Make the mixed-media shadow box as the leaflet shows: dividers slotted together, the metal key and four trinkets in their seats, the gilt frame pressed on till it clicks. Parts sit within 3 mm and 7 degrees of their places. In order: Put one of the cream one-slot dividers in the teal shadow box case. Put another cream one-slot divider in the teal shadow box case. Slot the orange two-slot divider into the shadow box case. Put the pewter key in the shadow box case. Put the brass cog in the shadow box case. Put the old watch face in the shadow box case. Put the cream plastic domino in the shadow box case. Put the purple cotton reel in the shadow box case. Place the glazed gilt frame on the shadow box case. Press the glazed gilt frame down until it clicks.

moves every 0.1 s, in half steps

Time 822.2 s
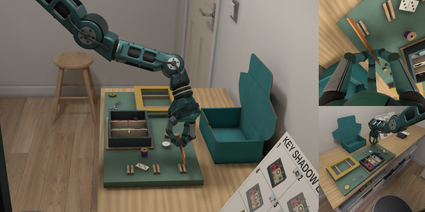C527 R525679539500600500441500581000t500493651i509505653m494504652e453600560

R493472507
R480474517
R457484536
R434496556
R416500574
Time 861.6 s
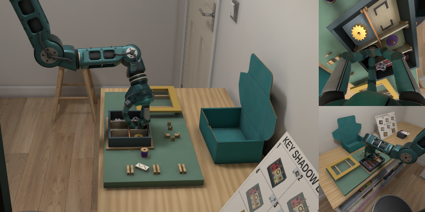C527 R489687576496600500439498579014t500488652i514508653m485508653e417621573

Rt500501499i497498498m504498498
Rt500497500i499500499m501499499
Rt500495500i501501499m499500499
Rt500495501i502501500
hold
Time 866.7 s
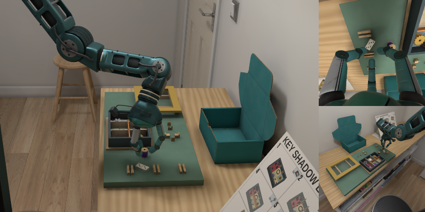C527 R496678525500600500552500586029t500477653i520511652m480511652e442608555

hold
R500518500
R500536500
R500540500
R500536500
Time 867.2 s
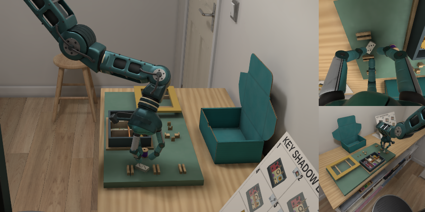C527 R496685525500600500552501586029t500477653i520511652m480511652e444607555

R500532500
R501524499
R500518500
R500512500
hold
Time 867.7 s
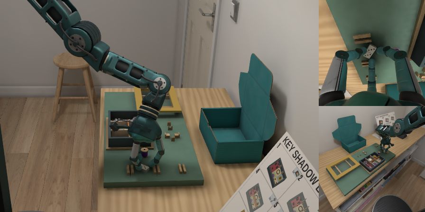C527 R496691525500600500552500586029t500477653i520511652m480511652e447604554

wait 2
Rt500506500i496498500m504498500
hold
Rt500506500i496498500m504498500
Rt500501500i496498500m504497500
Ri500500499m505497500
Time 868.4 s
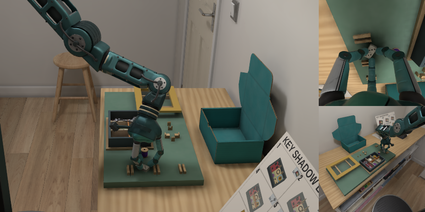C527 R496690525500600500552500586021t500482653i517510653m483510653e448604554

Rm505497500
Rt500504498i497498498m503498498
Rt500508497i492495497m507496495
Rt500511495i487493495m511494493
Rt500510496i488493495m511494494
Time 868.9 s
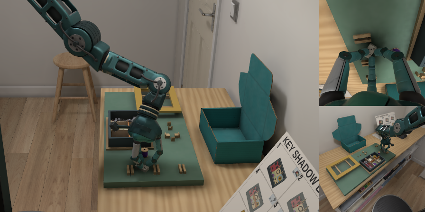C527 R496690525500600500552500586013t500483652i513507651m488507651e448604554

hold
hold
Ri493496496m507496496
hold
hold
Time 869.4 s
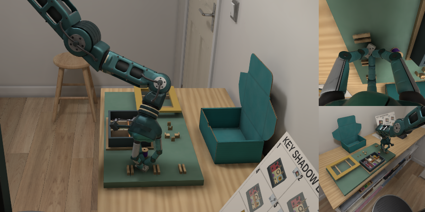C527 R496690525500600500552500586008t500481653i508505649m492505649e448604554

R499494499
R499480499
R500462500500500497500
R499452501499502493500
R494450506496506487500
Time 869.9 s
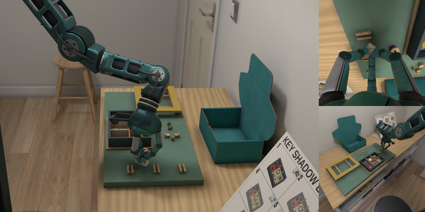C527 R496683525502600499552500585008t500481653i508505649m492505649e441609555

R489452514495510480500
R481468527491518465500
R473482538491530453500
R464488549499540453500
R460492553509548461500
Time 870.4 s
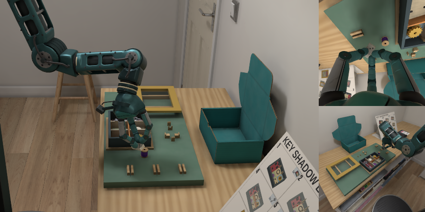C527 R491675533533594490568484572008t500481653i508504649m492504649e418621562

R460498556520556466500
R461500558531564469500
R463502556543570472500
R463504556550576474500
R461502555555580479500
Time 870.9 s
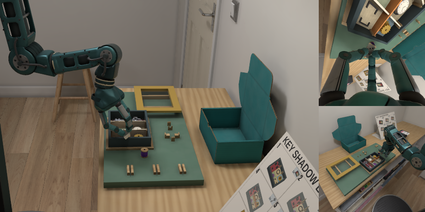C527 R480674548552584489585449511008t500481653i508504649m492504649e400625565

R464500552558582485500
R473498544558584494500
R481498532558584502500
R493500518554586506500
R497502508548588509500
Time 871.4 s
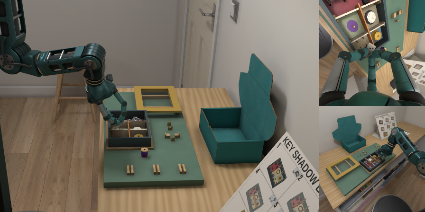C527 R473674559548587492555463425008t500481653i508504649m492504649e392626566

R500504503544590516500
R501506501541592522500
R503508500534594526500
R503508500528596529500
R504506499522596526500
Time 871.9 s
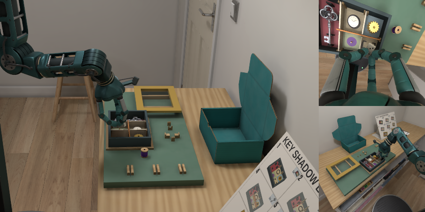C527 R473676559520598492476497403008t500481653i508504649m492504649e394626566

R503506500518596521500
R500504500514592517500
R499500501508584514500
R500500500506574511500
R501500501504564510500
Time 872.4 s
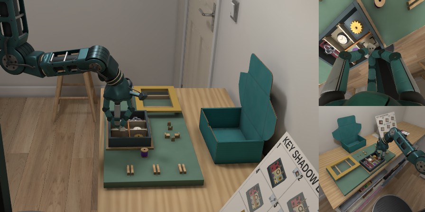C527 R473677559498600496413496451008t500481653i508504649m492504649e394626566

R501500501501554507500
R500500500500544506500
R500502500500532503500
R500506500499522501500
R499520501499512501500
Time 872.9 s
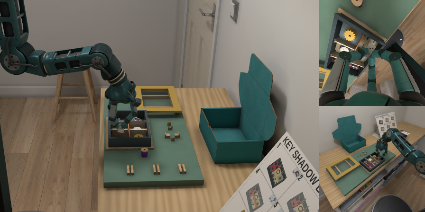C527 R473677559493600499401492487008t500481653i508504649m492504649e395626566

R499532501
R500534500
R499526499
R499514499
hold
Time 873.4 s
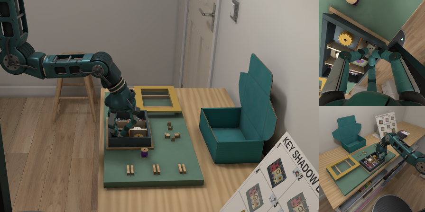C527 R473684559492600499401492488008t500481653i508504649m492504649e394626566

hold
hold
hold
R500506503500500492500
R497512506497500486500
R497514506497500489500
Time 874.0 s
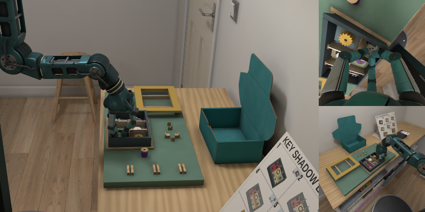C527 R473686560497600498401497488007t500481653i508504649m492504649e391626567

R499510501
R500508500
R500508500
hold
hold
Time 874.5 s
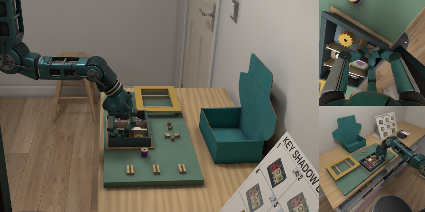C527 R473688560500600497401499489007t500481653i507504649m493504649e390626567

hold
R499502499t500510495i499499499m502499499
R501504499t500509496i501500500m500500499
Rt500507497i502501501m499501501
R500504500i503502501m498501501
R499506499t500506498i503502502m497502502
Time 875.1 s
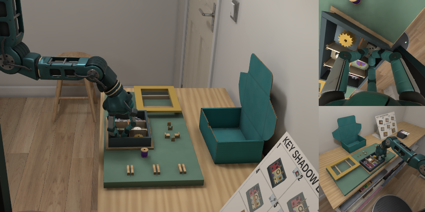C527 R473688560500600497401499489008t500481653i508504649m492505649e390626567

Ri504502502
Rt500505498
Rm497502501
Ri504503502
hold
Rt500504498m496502502
hold
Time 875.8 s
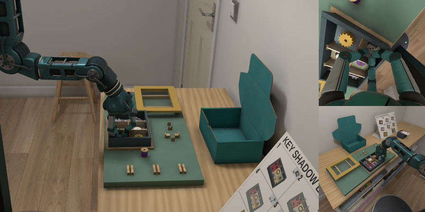C527 R473688560500600497401499489008t500481653i508505649m492505649e390626567

R499504499i505503502
R499496499
R499488499
R500486497
R499488499
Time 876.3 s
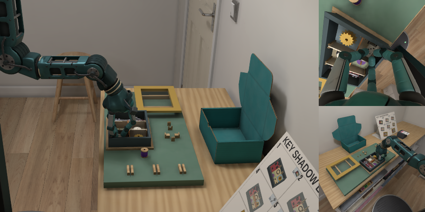C527 R473686560499600497401499488013t500483652i512507651m488507651e390626567

R500492500
Rt500501500
Rt500500501i501501502m500500501
Rt500503501i499499502m502499501
Rt500504501i498499501
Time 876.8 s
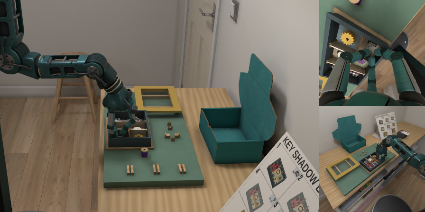C527 R473685560499600498401499488012t500486652i513508652m488507652e390626567

Rt500505500i496498500m504498500
Rt500505500i495497500m504498500
Rt500506500m504498500
Rt500505500i495497500m504498500
Rt500502500
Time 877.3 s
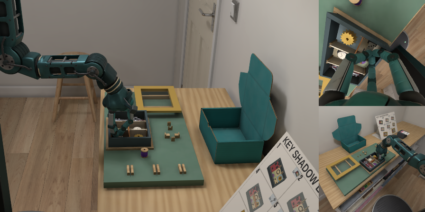C527 R473685560499600498401499488001t500493653i508505653m492505653e390626567

R500496500t500501499i498499499m502499499
R500486500t500496499i503502499m497502499
R501478499t500488499i509505499m491505499
R506472494t500488499i512507499m487507499
R519470485500498500500t500488500m489506500
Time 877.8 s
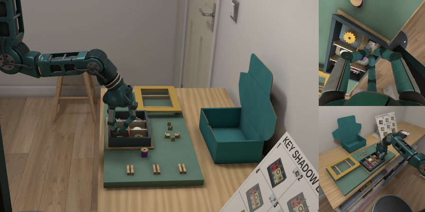C527 R473681560500600498401499488016t500483653i514508652m486508652e391626567

R544482465501496501500
R567494446503494500500
R580500436503492500500
R579500437501492499500
R563498450501492499500
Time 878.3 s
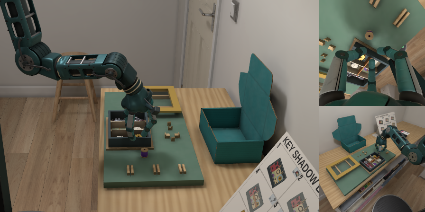C527 R491678546500600499402499482030t500476653i520512652m479512652e410623561

R540498467
R516498485
R503498497
hold
hold
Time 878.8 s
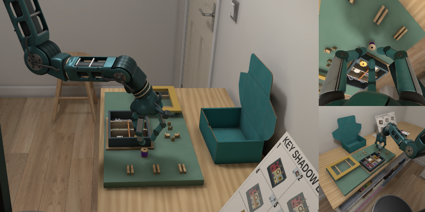C527 R496678542500600500402500480030t500476653i520512652m479512652e416622558

hold
R500518500
R497534500
R497536500
R500528500
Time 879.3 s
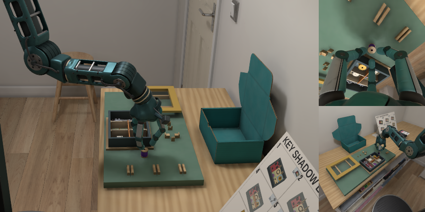C527 R496684542500600500402500480030t500476653i520512652m479512652e416622559

R501520499
R500514500
R500508500
hold
hold
Rt500504499i498499500m502499500
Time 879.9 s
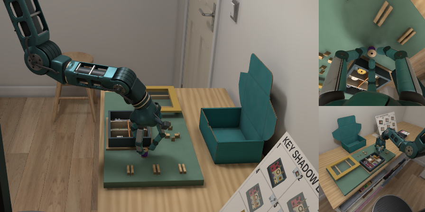C527 R496687542500600500402500480030t500476653i520512652m479512652e416622558

Rt500506499i496498500m504498500
Rt500505500
Rt500504500i496498500m504498500
Rt500504500i496498500m504498500
Rt500505500i496498500m504498500
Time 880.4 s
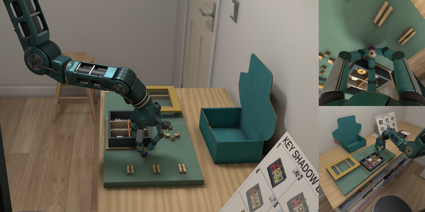C527 R496687542500600500402500480019t500483652i515509652m484509652e416622558

Rt500504500i496498500m504498500
Rt500499500i501500500m504497500
Rt500502499i496498498m504498498
Rt500505497i493496496m506496496
hold
Rt500505498i493496497m505497497
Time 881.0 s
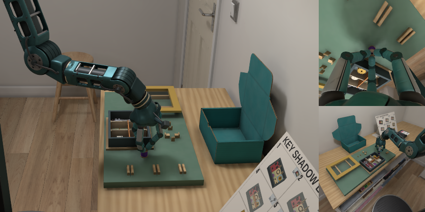C527 R496687542500600500402500480009t500489650i512507651m488507651e416622558

Rt500503499i493496497m507496497
Rt500504498i492495496m508495496
Rt500505498i491495495m509495495
R500500500t500506497i489494494m510494494
R500492500t500507497i488493494m511494494
R500480500i488493493m512493493
R500462500
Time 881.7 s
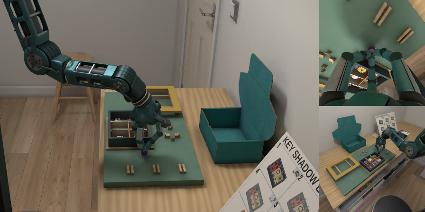C527 R496685542500600500402500480009t500489651i512507652m488507651e416622559

R499452504500498500500t500507496
R490452515500492500500
R478458532500484500500
R461472560501474501500
R447488583501464501500
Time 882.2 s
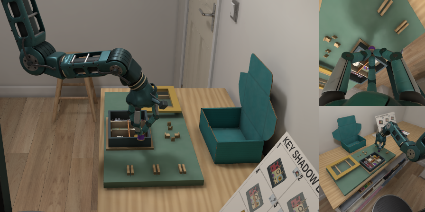C527 R491673549500600500405500469009t500489651i512507652m488507651e411623561

R437498593500458500500
R437500593500458500500
R444502586501462501500
R452504572501468501500
R471516545501480501500
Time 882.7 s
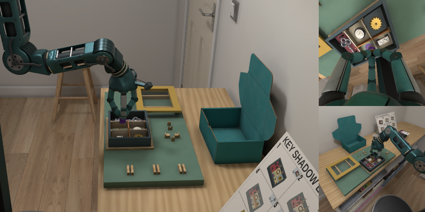C527 R475673572500600499422500437009t500489651i512507652m488507651e396625566

R488528520501490501500
R497530506
R499524501
R500514500
hold
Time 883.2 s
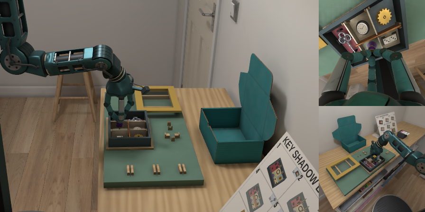C527 R473680575500600500425500434009t500489651i512507652m488507651e394626566

hold
hold
R500500500
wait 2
R500500500499500499500
R500502500497500497500
R500504500
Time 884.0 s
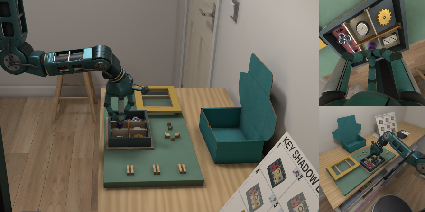C527 R473680575501600499425500434009t500489651i512507652m488507651e394626566

R500506500
R500506500
R500506500
R500510500
R500512500
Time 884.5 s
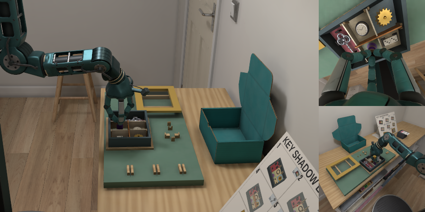C527 R473682575501600499425500434009t500489651i512507652m488507651e394626566

R500514500
R500512500
R500508500
R500506500
hold
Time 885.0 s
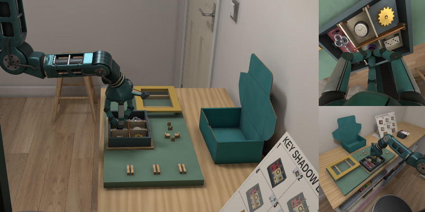C527 R473685575501600499425500434009t500489651i512507652m488507651e394626566

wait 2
Rt500506497i489494494m510494494
Rt500502499i494497497m506497497
Rt500497501i500500499m500500501
Rt500495502i502501501m498501501
Rt500494502
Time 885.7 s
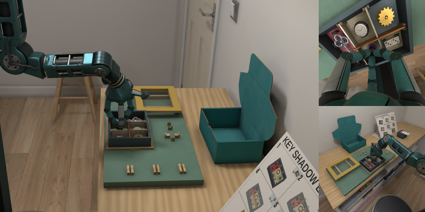C527 R473685575501600499425500434012t500486652i512507652m488507652e394626566

Rt500497501
hold
R500492500
R500476500
R500468500
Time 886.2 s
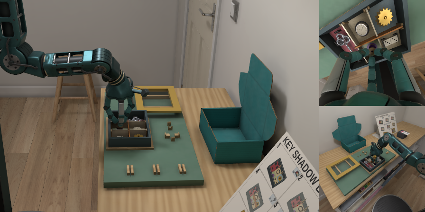C527 R473681575501600499425500434015t500484653i513508653m486508653e394626566

R500472500
R500484500499500501500
R500494500
R500498500500500500500
hold
R500500500
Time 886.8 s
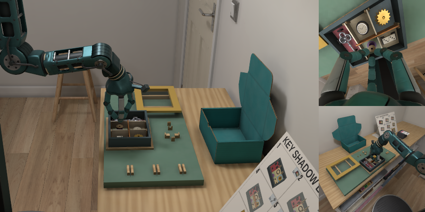C527 R473678575501600498425500434015t500484653i513508653m486508653e394626566

Rt500497501i503502501m497502501
Rt500481505i517510505m483510505
Rt500460506i538522506m462522506
Rt500444501i550529500m450529500
Rt500453496i544525495m456525495
Rt500470493
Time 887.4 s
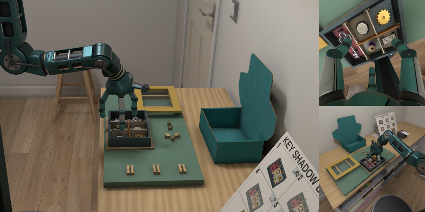C527 R473678575501600498425500434124t500429657i561535657m439535657e394626566

Rt500486496
hold
Rt500498499
Rt500503500m500500499
R503500509500498500500t500513500i495497500m505497500
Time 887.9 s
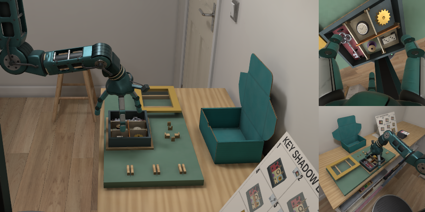C527 R473678575501600498425500434148t500416653i572542653m428542653e394626566

R504500521500494500500t500513500i490494500m510494500
R507500544500490500500t500510499m510494500
R510500568500484500500t500506499i492495499m509495499
R514500595500476500500t500505500i491495500m509495500
R518500616501470501500t500504500i491495500m510494500
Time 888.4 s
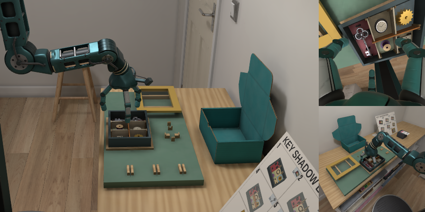C527 R476678590501600498434499425119t500432652i559534653m442534652e398625568

R520502626501468501500t500505500i490494500m511494500
R521500630501468501500t500507500i491495500m510494500
R521500633503468500500t500508500i491495500m510494500
R521500633503468500500t500508500i490494500m510494500
R521500633501468501500t500508500i490494499m510494496
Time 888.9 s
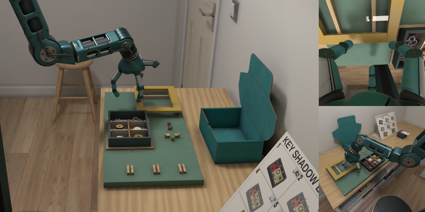C527 R481679625501600498460498408090t500442652i545526653m457525653e415621579

R521498630501468501500t500508500i490494495m510494491
R520498615503472500500t500508500i490494489m510494487
R516500596503476500500t500510498i489494485m510494488
R510500568503482500500t500512493i491495489m504498494
R507498541503490500500t500512490i497498494m503498497
